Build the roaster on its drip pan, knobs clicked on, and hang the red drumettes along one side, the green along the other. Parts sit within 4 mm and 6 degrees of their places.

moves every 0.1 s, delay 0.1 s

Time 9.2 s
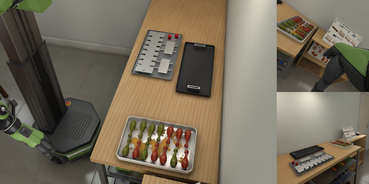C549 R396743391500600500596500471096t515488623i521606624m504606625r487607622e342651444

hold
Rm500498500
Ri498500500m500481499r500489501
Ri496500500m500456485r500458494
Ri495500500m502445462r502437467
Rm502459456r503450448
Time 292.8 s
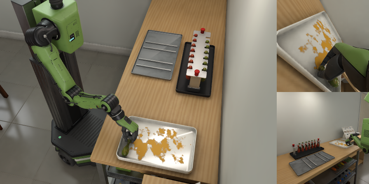C549 R481798434490593464597501476006t515533625i516563626m506543570r490540562e406780491

R498478495498500500500
R498478491498500501500
R498480489497500501500m500500499r500501499
R498483488497500501500
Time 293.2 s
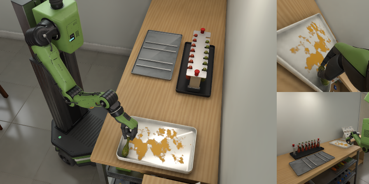C549 R480789432490592461597500476006t515533625i516563626m506543569r490540561e408778488

R497486488497501501500
R498492492
hold
hold
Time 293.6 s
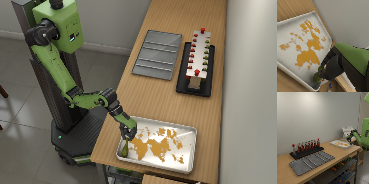C549 R480783427489590458597500476006t515533625i516563626m506543568r490541560e409775484

hold
Rt501509497i501492497
R500498500t502514496i502487496m500501498r500501498
R500490500m500500497
R500479499m500500497r500501497
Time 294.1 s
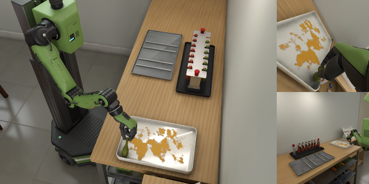C549 R480781427489590458597500475004t515534625i516562625m506544567r490542559e409775484

R498469491500503500500t501513496m500500497
R496464479501508499500r500501498
R492466464502513498500
R488469452502517497500m500501499
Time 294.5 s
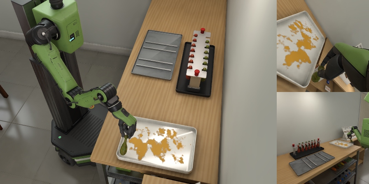C549 R478767419486591461594499465004t515534625i516562626m507544564r490543556e413766475

R483471448502519495500
R480470449502520494500t501514495i502486495m500501499
R477469451502520494500t501517494i502483494
R474468453502520493500t502520493i503480493
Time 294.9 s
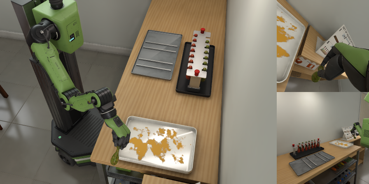C549 R470755397483593469579494439005t515534624i516562625m507545563r490543556e412753461

R471468455502520493500t502518494i503482494r500500499
R469468458503520492500t502520493i503481493
R468470462502519492500t502517494i502483494
R469473468502517493500t502514495i502486495
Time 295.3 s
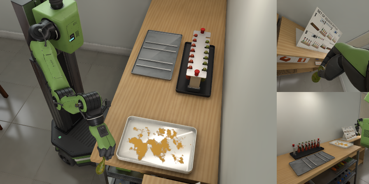C549 R459743381485596477560490421004t515534624i515562625m507545563r490543555e409742453

R475479476501513494500t501513496i502488496
R482485484501509496500
R490493492500505498500
hold
